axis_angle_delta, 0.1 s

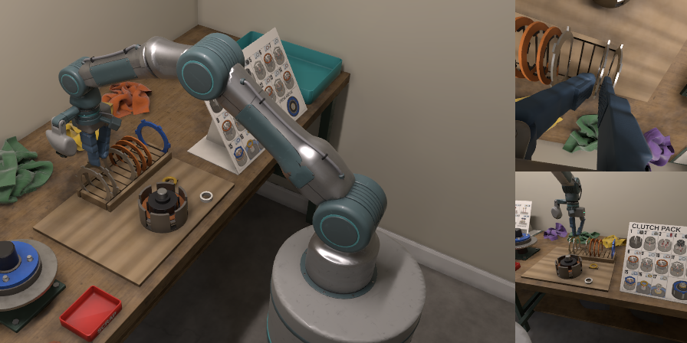R 679 219 147, 0 0 -100, -27 96 0, 11. Base. Camera -407 745 1108, 52 -55 -65, -69 -72 5

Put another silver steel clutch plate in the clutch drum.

position: 0.0 -0.1 -1.5
